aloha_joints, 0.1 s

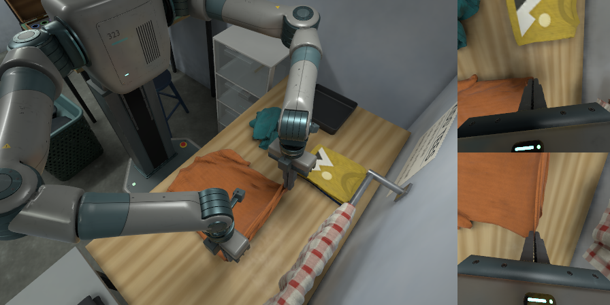R joints 94 34 -108 87 -94 68 -36, 716 -220 888, 16 1 -99, 99 1 16, 4. L joints 90 19 -102 82 82 -74 -25, 716 69 889, 17 0 -99, 99 0 17, 3. Torso joints 709. Base. Camera 825 -340 1608, -39 43 -82, 74 67 0
[1.564, 0.329, -1.774, 1.424, 1.431, -1.288, -0.437, 0.02, 1.635, 0.596, -1.892, 1.512, -1.633, 1.186, -0.636, 0.03, 0.709, 0.000, 0.000, 0.000]

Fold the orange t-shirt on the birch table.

[1.522, 0.300, -1.792, 1.344, 1.374, -1.230, -0.462, 0.04, 1.587, 0.566, -1.905, 1.444, -1.692, 1.115, -0.643, 0.00, 0.708, 0.000, 0.000, 0.000]
